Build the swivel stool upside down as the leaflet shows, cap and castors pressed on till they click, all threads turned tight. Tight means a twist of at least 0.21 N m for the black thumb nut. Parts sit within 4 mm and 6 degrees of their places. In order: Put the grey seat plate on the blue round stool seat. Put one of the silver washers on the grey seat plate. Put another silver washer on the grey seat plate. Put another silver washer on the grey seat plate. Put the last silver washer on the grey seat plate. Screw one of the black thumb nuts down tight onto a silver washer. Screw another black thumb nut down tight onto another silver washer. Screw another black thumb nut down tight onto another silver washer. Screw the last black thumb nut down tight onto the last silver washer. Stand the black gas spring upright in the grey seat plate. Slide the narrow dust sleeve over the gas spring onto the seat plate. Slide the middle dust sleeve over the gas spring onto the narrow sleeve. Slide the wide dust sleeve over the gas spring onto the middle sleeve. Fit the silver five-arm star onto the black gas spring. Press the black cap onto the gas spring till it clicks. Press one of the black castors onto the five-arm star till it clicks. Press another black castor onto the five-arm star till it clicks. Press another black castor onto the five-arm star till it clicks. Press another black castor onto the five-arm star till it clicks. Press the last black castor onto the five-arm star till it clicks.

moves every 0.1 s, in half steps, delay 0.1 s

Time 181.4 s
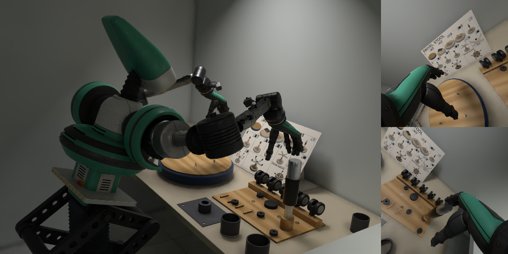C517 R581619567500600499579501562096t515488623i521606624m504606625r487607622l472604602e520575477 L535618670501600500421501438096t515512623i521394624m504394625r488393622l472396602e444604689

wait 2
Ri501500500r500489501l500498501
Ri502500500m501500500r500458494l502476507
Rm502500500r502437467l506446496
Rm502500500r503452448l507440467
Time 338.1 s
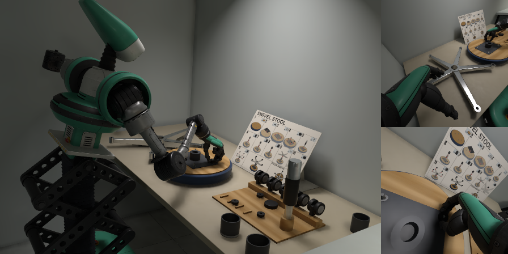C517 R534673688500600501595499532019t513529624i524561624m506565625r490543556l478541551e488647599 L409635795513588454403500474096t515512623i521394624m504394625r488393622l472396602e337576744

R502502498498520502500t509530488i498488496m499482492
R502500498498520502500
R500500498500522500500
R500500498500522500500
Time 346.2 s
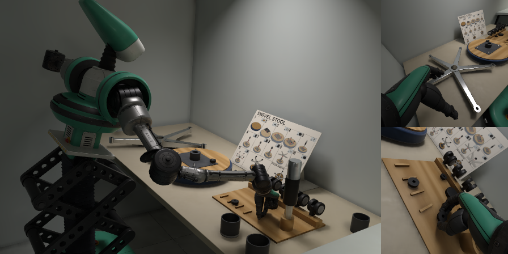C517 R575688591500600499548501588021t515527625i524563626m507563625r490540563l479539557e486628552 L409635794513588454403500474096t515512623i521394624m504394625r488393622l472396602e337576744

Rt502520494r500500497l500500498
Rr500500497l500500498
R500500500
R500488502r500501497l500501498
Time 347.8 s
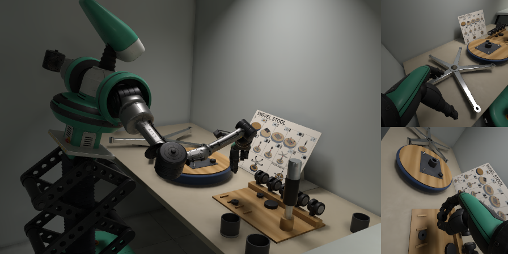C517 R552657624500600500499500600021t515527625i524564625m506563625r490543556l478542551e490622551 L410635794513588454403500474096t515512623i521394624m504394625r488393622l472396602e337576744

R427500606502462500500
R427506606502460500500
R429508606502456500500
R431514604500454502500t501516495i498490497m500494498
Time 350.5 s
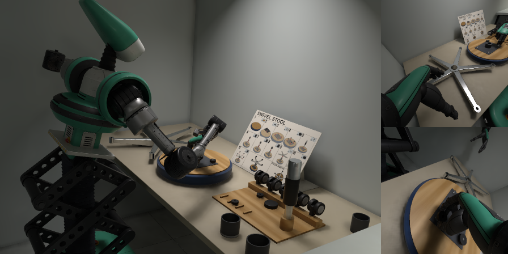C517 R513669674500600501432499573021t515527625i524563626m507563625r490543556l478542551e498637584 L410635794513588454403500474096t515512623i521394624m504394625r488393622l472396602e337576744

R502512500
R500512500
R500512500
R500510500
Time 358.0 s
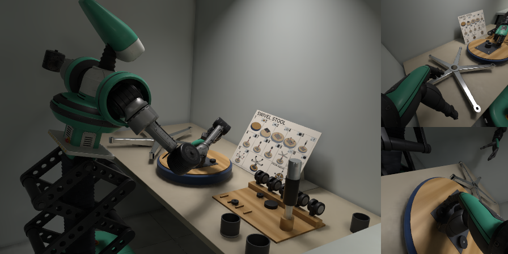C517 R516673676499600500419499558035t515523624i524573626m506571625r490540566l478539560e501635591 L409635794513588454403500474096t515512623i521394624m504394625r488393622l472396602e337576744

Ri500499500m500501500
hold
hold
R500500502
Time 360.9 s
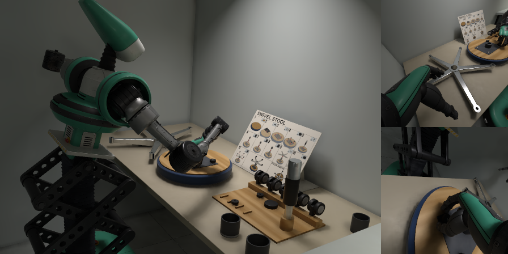C517 R512673670500600500404500528032t517524624i523571625m506571625r490540566l478539560e503634592 L409634794513588454403500474096t515512623i521394624m504394625r488393622l472396602e337576744

R516500547500492500500t498498500
R510502548500492498500i500499500m499495499
R485500527500492498500i500495500e503494522
R460500500500492498500i500495500m500500501e505494484
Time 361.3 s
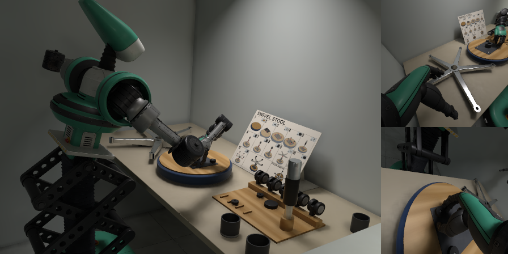C517 R516673678499600500402499522034t515523624i524574625m506571625r490540566l478539560e504632603 L409635794513588454403500474096t515512623i521394624m504394625r488393622l472396602e337576744

R463498478502490500500i500499500m500501500e504496466
R480498467502490500500
R490500462500492502500i500501500
R496500462498492502500t506505500
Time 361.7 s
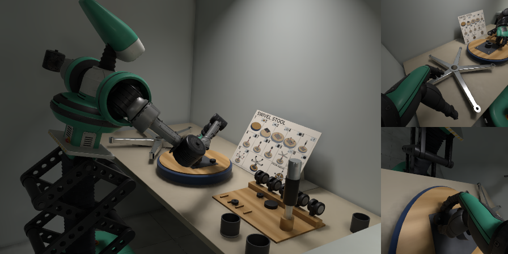C517 R510673676501600501401500515037t510519624i524570625m506571625r490540566l478539560e505631598 L409635794513588454403500474096t515512623i521394624m504394625r488393622l472396602e337576744

R517500471498490502500t507508500e511486485
R536500490500490500500t506509500e520474505
R533500516500492500500t501503500e518476529
R516500537500492500500t499499500
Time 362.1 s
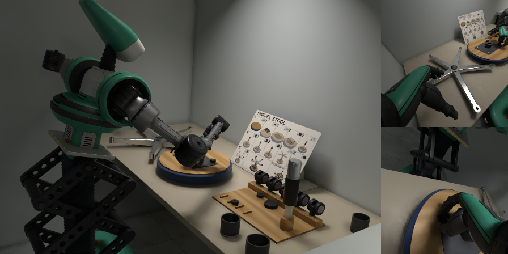C517 R513673670500600500400500508032t516524624i524570625m506571625r490540566l478539560e507628595 L409634794513588454403500474096t515512623i521394624m504394625r488393622l472396602e337576744

R506500548500492500500t498498500m500496500
R498500546500492500500m500495500
R479498523500492498500m500498500
R462500492500490498500i499495499e505496480
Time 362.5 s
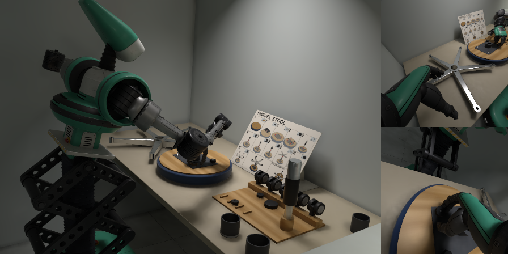C517 R515673678499600500400499502034t515523624i525574626m506571626r490540566l478539560e508626606 L409634794513588454403500474096t515512623i521394624m504394625r488393622l472396602e337576744

R469500472502490500500i500499500m500501500e508492462
R488498463500492500500
R498500460500492500500i500501500
R504500462500492502500t506504500
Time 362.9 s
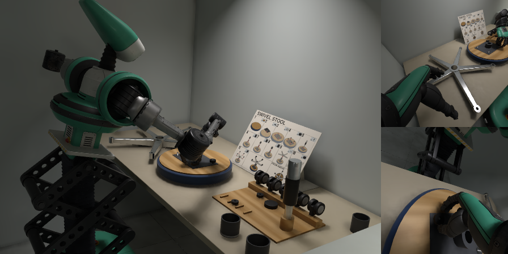C517 R510673675500600500400500495037t510519625i524570625m506571625r490540566l478539560e509625601 L410634794513588454403500474096t515512623i521394624m504394625r488393622l472396602e337576744

R521500477500492502500t507508500e510486492
R536500496498492500500t505508499e517474515
R529498523500490500500t501503499e512478537
R506500540500490500500t499499500e503490550
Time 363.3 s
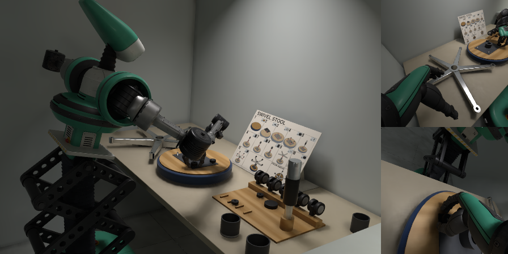C517 R514673670500600500401500489032t516524625i524571625m506571626r490540566l478539560e511622599 L409634794513588454403500474096t515512623i521394624m504394625r488393622l472396602e337576744

R488500547500492500500m500496499
R480500541500492500500m500495499
R483498527i499496500m500499500
Ri500499500
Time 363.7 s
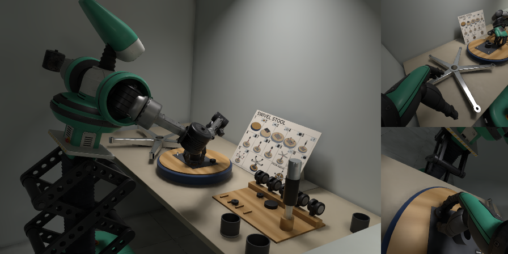C517 R513673678499600500402499482033t516523624i524572625m506571625r490540566l478539560e511621609 L409635794513588454403500474096t515512623i521394624m504394625r488393622l472396602e337576744

hold
hold
hold
R500500500
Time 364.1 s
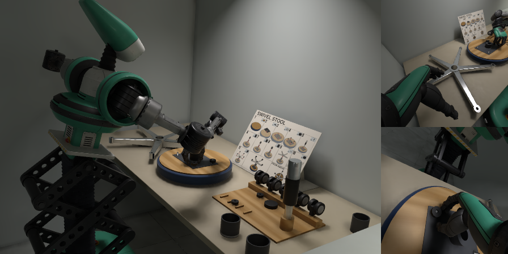C517 R512673680500600500402500482033t516523625i524571625m506571626r490540566l478539560e510621610 L410635794513588454403500474096t515512623i521394624m504394625r488393622l472396602e337576744

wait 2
R489498487
R481498475500498500500
R486498467
R498500464
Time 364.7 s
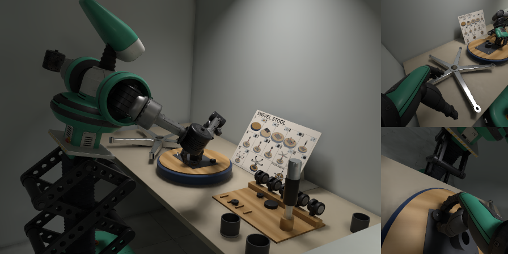C517 R510673677500600500402500481033t515523625i524571625m506571626r490540566l478539560e510622607 L410635795513588454403500474096t515512623i521394624m504394625r488393622l472396602e337576744

R504500462e508488464
R508500464t506506500e514478467
R523500481500498500500t506509499
R538500500t504508499
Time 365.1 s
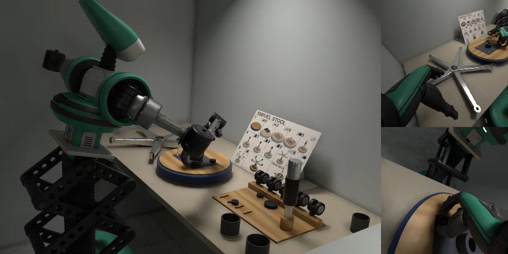C517 R511673670500600500402500481038t513518625i524571625m506571626r490540566l478539560e512620600 L410635795513588454403500474096t515512623i521394624m504394625r488393622l472396602e337576744

R527498525t500502500
R504500540t499499500
R495500550
R490500547500500498500t499498500m499495498
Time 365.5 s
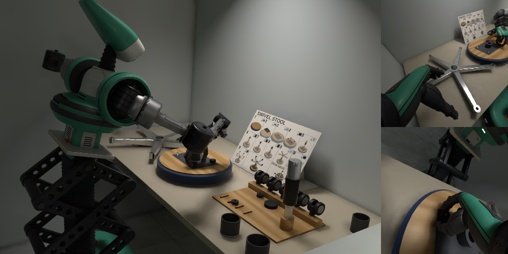C517 R515673674499600500402499479034t516524624i524572625m507575627r490540566l478539560e512619605 L410634794513588454403500474096t515512623i521394624m504394625r488393622l472396602e337576744

R475500517500498498500i498495499m500498499
R465500484i498494499
R476500463i500499500m500501500
R494498462
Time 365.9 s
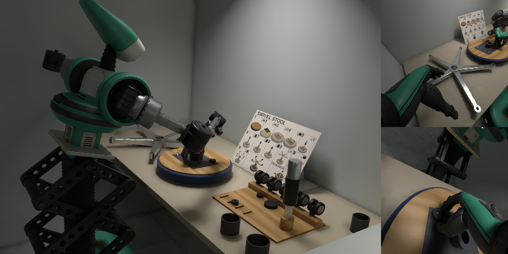C517 R510673678500600499402500478033t515523624i523570625m506570625r490540566l478539560e512620607 L410635795513588453403500474096t515512623i521394624m504394625r488393622l472396602e337576744

R504500462t502502500
R510500465500498502500t506505500
R525500481t506508499
R538500502t505508499e507486516
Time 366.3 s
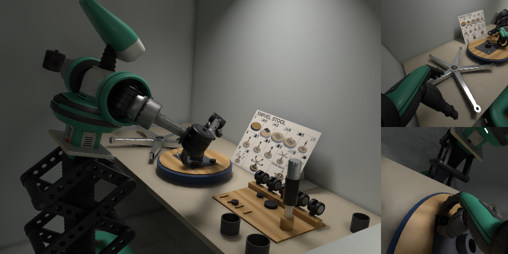C517 R511673670500600500402500478038t513518625i524570625m506571625r490540566l478539560e512620600 L410635795513588453403500474096t515512623i521394624m504394625r488393622l472396602e337576744

R525500525t500502500
R504500540500498498500t499499500
R492500548500498498500m500495499
R488498545t499499500m500494499
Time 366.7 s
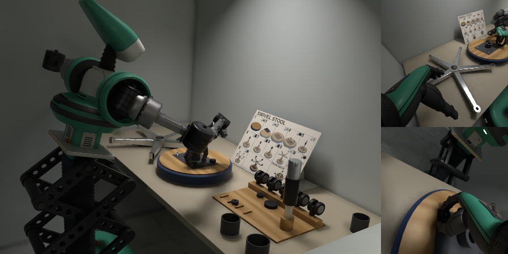C517 R515673674500600500403500477035t516524624i524572626m506575626r490540566l478539560e513619605 L410635794513588454403500474096t515512623i521394624m504394625r488393622l472396602e337576744

R475500517m500498500
R465500484i498494499
R476500463500498500500i499498499
R494498462i500501500m500501500
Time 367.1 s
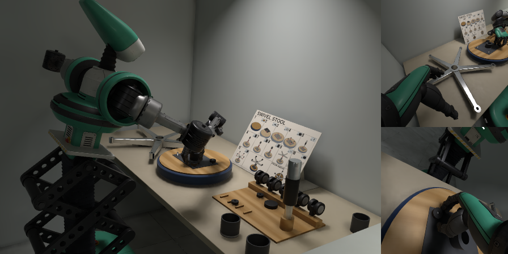C517 R510673678500600500403500477033t515523624i524571625m506570625r490540566l478539560e512620607 L410635795513588453403500474096t515512623i521394624m504394625r488393622l472396602e337576744

R506500464i501501500
R510500465t506505500
R525500479t507508500
R536500500500498500500t505508499
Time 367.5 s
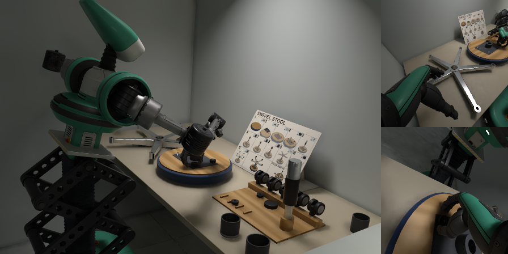C517 R511673671500600500403500476038t513518625i524571625m506571625r490540566l478539560e512620601 L410635795513588453403500474096t515512623i521394624m504394625r488393622l472396602e337576744

R525500527t501502500
R504500540t499499500
R492500548t498498500m500495499
R486500545i499499500
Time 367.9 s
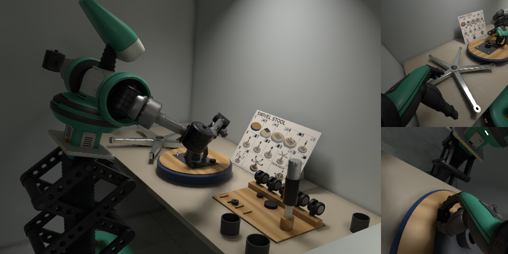C517 R515673674500600500403500475035t517524624i524572625m507575626r490540566l478539560e512619606 L410635794513588454403500474096t515512623i521394624m504394625r488393622l472396602e337576744

R475500517502498500500i498495500m500497500e498498508
R465500482i498494500m499500500
R476498463500498500500i500499500m500501500
R494500462m500501500
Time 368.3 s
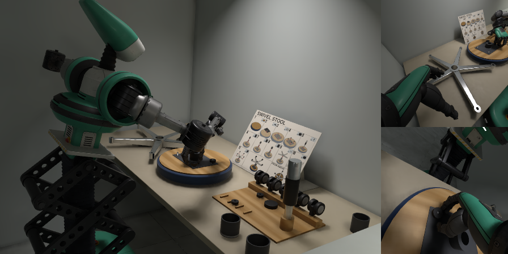C517 R510673677500600500404500474033t515523624i523570625m506570625r490540566l478539560e512619608 L410635795513588453403500474096t515512623i521394624m504394625r488393622l472396602e337576744

R508500464
R512500465t506505500
R525500481t507508500
R538500502500498500500t505508500
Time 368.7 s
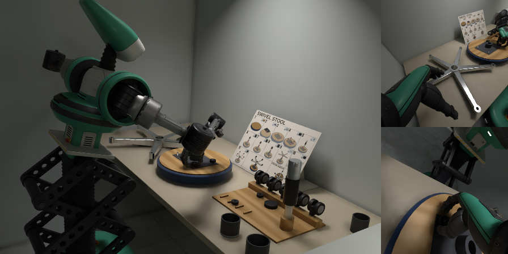C517 R511673670500600500404500473038t513518625i524571625m506571625r490540566l478539560e512620601 L410635795513588453403500474096t515512623i521394624m504394625r488393622l472396602e337576744

R525500527t500502500
R500500540t498499500
R482498545m499495499
R476498539
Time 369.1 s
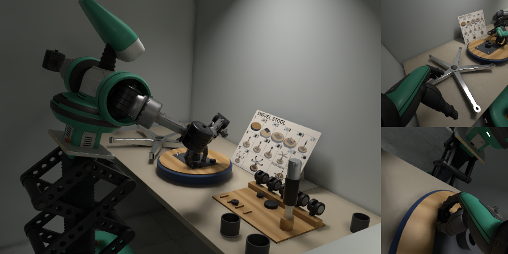C517 R515674674500600500404500472034t516524624i524572625m507575626r490540566l478539560e512619607 L410635794513588454403500474096t515512623i521394624m504394625r488393622l472396602e337576744

R481500525m500498500
hold
Rm500501500
hold
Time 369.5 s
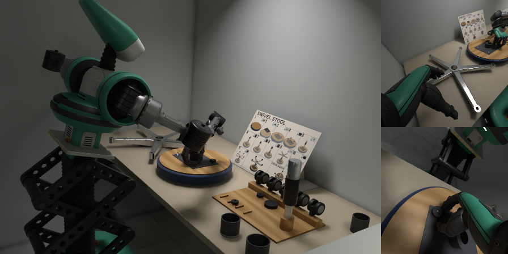C517 R512673679500600500404500472033t515523624i524571625m506570625r490540566l478539560e511619611 L410635795513588454403500474096t515512623i521394624m504394625r488393622l472396602e337576744

hold
R500498500500498500500
hold
hold
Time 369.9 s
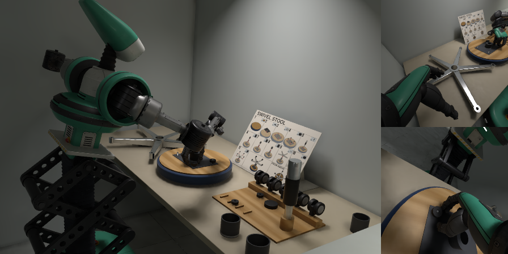C517 R512673679500600500404500471033t515523624i524571625m506571625r490540566l478539560e511619611 L410635794513588454403500474096t515512623i521394624m504394625r488393622l472396602e337576744

hold
R487500489
R479498477
R488498467
R502498466e508496466
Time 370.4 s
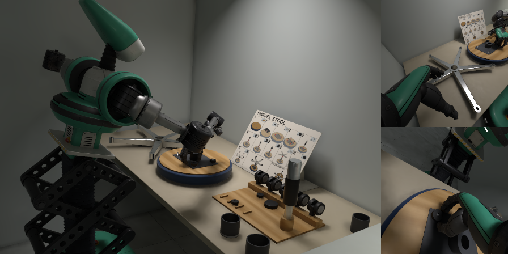C517 R509673677501600500404500471033t515523624i524571625m506571625r490540566l478539560e511620608 L410635795513588454403500474096t515512623i521394624m504394625r488393622l472396602e337576744

R508500464e506494466
R512500465t506506500e504496470
R525500481t507508499e504492492
R536500502t506508499e507484516
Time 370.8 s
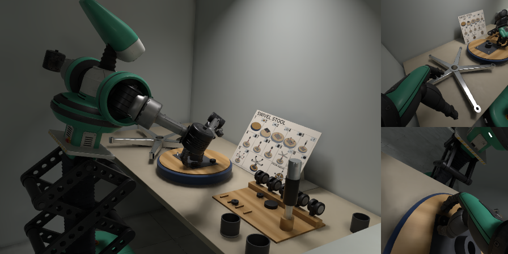C517 R511673671501600500404501471039t512518625i524571625m506571625r490540566l478539560e513619601 L410635795513588453403500474096t515512623i521394624m504394625r488393622l472396602e337576744

R525498527t501502500e508478534
R502500542t499499500e502486542
R490500549t498498500m500495499e496494544
R486500545m500494499
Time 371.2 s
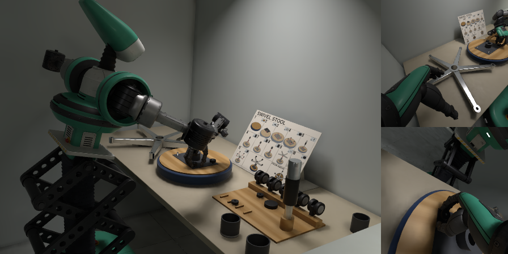C517 R515673674500600499404500471035t517524624i524572626m506575626r490540566l478539560e513616607 L410635794513588454403500474096t515512623i521394624m504394625r488393622l472396602e337576744

R475500515i499495499m500498500
R465500482i499494499
R478500463i500499500m500501500
R496498462
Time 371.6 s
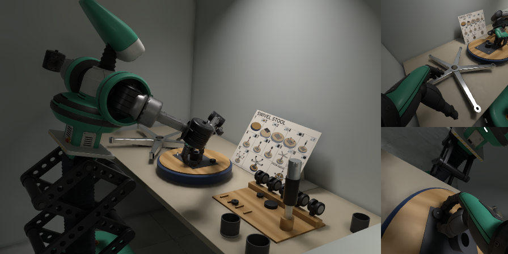C517 R510674677501600500404500471032t515523624i524570625m506570625r490540566l478539560e513617608 L410635795513588453403500474096t515512623i521394624m504394625r488393622l472396602e337576744

R508500464
R512500465t506505500
R525500483t506508500
R536500504t504509500
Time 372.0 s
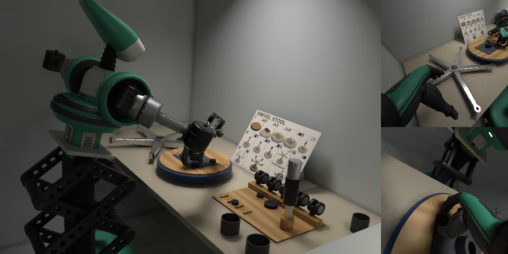C517 R511673670501600500404501471038t513517624i524570625m506571625r490540566l478539560e513617601 L410635795513588453403500474096t515512623i521394624m504394625r488393622l472396602e337576744

R525498527t500502500
R502500540t499499500
R490500549
R486500545m500494499
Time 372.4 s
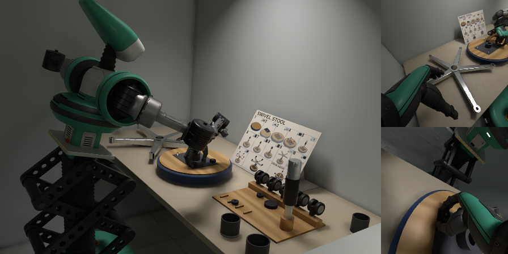C517 R515673674500600500404500471035t516524624i524572626m507575626r490540566l478539560e513617607 L410634794513588454403500474096t515512623i521394624m504394625r488393622l472396602e337576744

R477498517i498495499m500498500e500498506
R471498483i498494499
R482500465i500499500m500501500
R498500464
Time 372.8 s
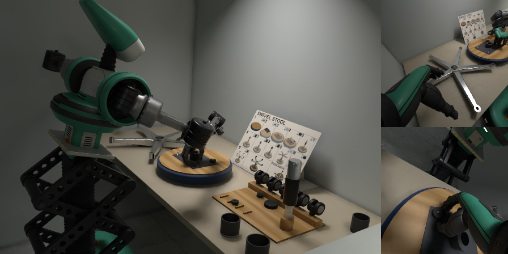C517 R511673678501600500404500471032t515523624i523570625m506570625r490540566l478539560e513617609 L410635795513588453403500474096t515512623i521394624m504394625r488393622l472396602e337576744

R508500464
R512500465
R521500481t504505500
R526500503
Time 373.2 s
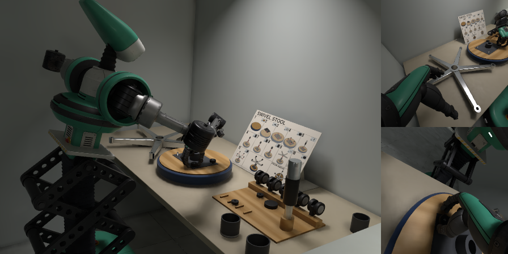C517 R512674670501600500404501471036t514520625i524570625m506571625r490540566l478539560e514617602 L410635795513588453403500474096t515512623i521394624m504394625r488393622l472396602e337576744

R515500525t500501500
R498500538
R488498547
R486498543m500496499
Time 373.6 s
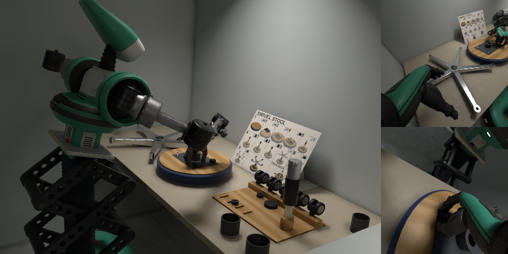C517 R515674674500600500404500471034t515524625i524571625m507574626r490540566l478539560e513617606 L410635794513588454403500474096t515512623i521394624m504394625r488393622l472396602e337576744

R479500517t500499500m500499500
R475500483
R486500465
R502498462e506496464
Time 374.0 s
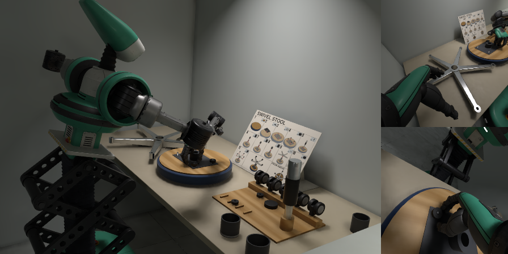C517 R510674678501600500404501471033t515523625i524571625m507571625r490540566l478539560e513618609 L410635795513588453403500474096t515512623i521394624m504394625r488393622l472396602e337576744

R510500463500500502500e506492468
R512500467t504504500
R519500481
R526498501t503504499
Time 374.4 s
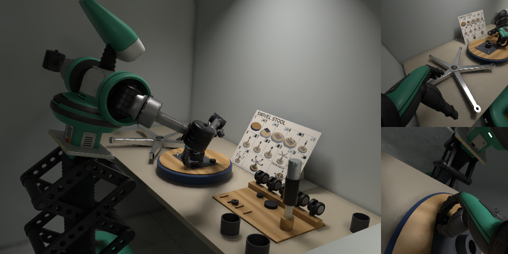C517 R512674671500600500404500471035t514520625i524571625m507571625r490540566l478539560e514617602 L410635795513588454403500474096t515512623i521394624m504394625r488393622l472396602e337576744

R517498525t500501500
R498500538t499499500
R482500545
R478500539m499496499
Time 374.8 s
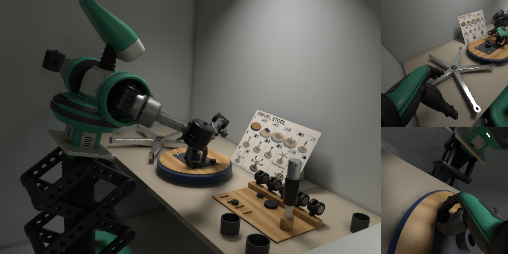C517 R515673674499600500404499471034t516523624i524571625m507574626r490540566l478539560e513617606 L410635794513588454403500474096t515512623i521394624m504394625r488393622l472396602e337576744

R485500525m500499500
R494500508
hold
hold
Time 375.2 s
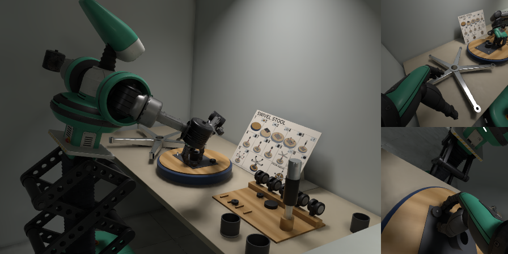C517 R512674679500600500404500471033t515523624i524571625m506571625r490540566l478539560e512617611 L410635794513588454403500474096t515512623i521394624m504394625r488393622l472396602e337576744

hold
hold
hold
hold
R493498488
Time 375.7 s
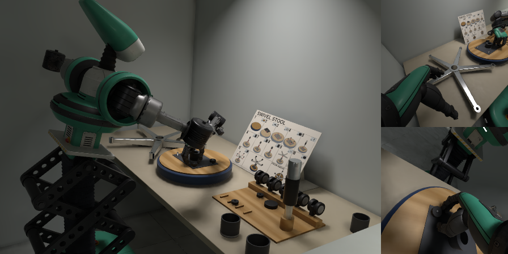C517 R512674679500600500404500471033t515523624i524571625m507571626r490540566l478539560e512617611 L410635794513588454403500474096t515512623i521394624m504394625r488393622l472396602e337576744

R487498475
R492498468
R502498466
R510500465
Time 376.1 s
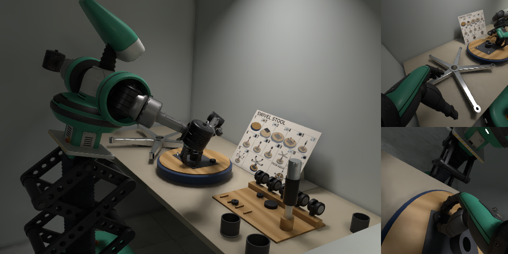C517 R510673675500600500404500471034t514521625i524571625m507571626r490540566l478539560e513618606 L410635794513588454403500474096t515512623i521394624m504394625r488393622l472396602e337576744

R512500465t504504500
R519500481t505506500
R526500503t502503500
R515500525t500500499
